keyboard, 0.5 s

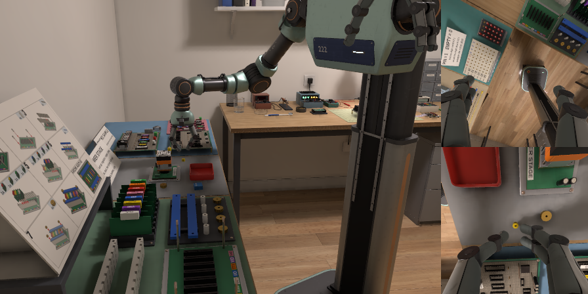R -146 465 1340, 0 100 0, -99 0 -10, 18, tips 0 -18 146, 12 17 147, -12 17 147. L 271 31 626, 0 100 0, -48 0 88, 126, tips 0 75 145, 12 -74 147, -12 -74 147. Base. Camera 526, 0 33 94, 100 0 0

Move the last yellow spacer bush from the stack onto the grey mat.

R> a18 r61 s52
